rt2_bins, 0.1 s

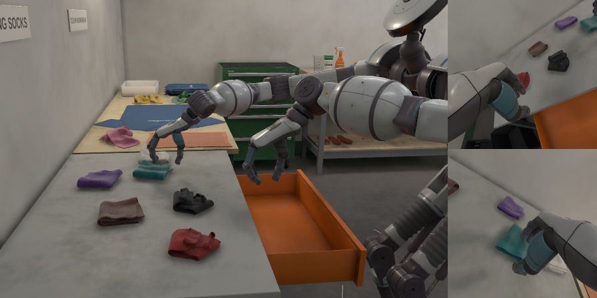R 959 -226 870, 9 -1 -100, 98 -20 9, 66, tips 21 14 153, 30 101 155, 6 101 155. L 683 259 975, 0 0 -100, -100 -7 0, 34, tips 21 -31 153, 30 -85 154, 6 -85 155. Base. Camera 947 1321 1394, -13 -94 -30, -99 13 1

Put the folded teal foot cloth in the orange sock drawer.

0 130 128 122 128 128 127 112 128 128 128 128 128 128 128 128 128 128 128 128 128 128 128 183 128 128 128 128 128 128 128 128 128 128 128 128
